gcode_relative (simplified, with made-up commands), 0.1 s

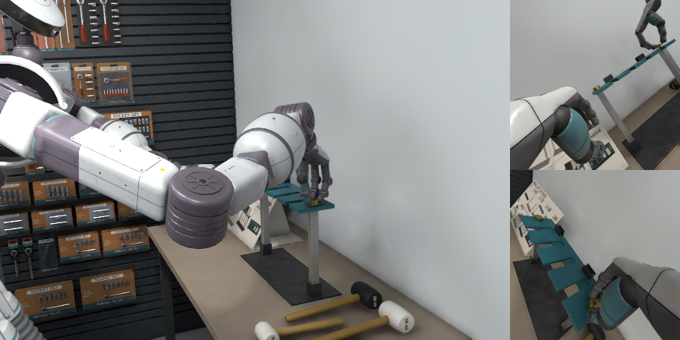R 766 -181 295, -2 0 -100, 87 50 -2, 18, tips 21 38 153, 30 77 155, 6 76 154. L 645 257 203, 55 -15 -82, -80 21 -57, 34, tips 21 -31 153, 29 -85 154, 6 -85 154. Base. Camera 114 -1455 693, 35 91 -22, 93 -37 -4

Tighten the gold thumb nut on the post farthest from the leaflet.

T1 G91 G1 X0.0 Y0.0 Z-0.6 A-0.3 B0.2 C-9.8 S2.8
